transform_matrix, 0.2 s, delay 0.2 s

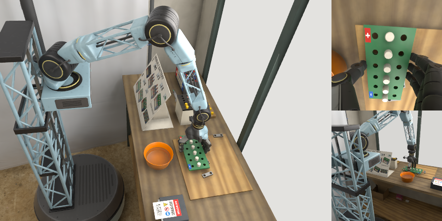R 680 -213 45, 0 1 -100, 100 0 0, 107, tips 0 -65 176, 30 66 178, 0 66 179, -30 66 178. Base. Camera 257 -1061 1168, 20 70 -68, 98 -21 8
matrix: 0.000 1.000 -0.004 0.680 1.000 0.000 0.006 -0.213 0.006 -0.004 -1.000 0.045; gripper: 0.107; thumb: 0.000 -0.065 0.176; index: 0.030 0.066 0.178; middle: 0.000 0.066 0.179; ring: -0.030 0.066 0.178
base: 0.000 0.000 0.000

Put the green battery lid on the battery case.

matrix: 0.001 1.000 -0.003 0.689 1.000 -0.001 0.005 -0.171 0.005 -0.003 -1.000 0.120; gripper: 0.092; thumb: 0.000 -0.051 0.176; index: 0.030 0.059 0.179; middle: 0.000 0.060 0.179; ring: -0.030 0.060 0.179
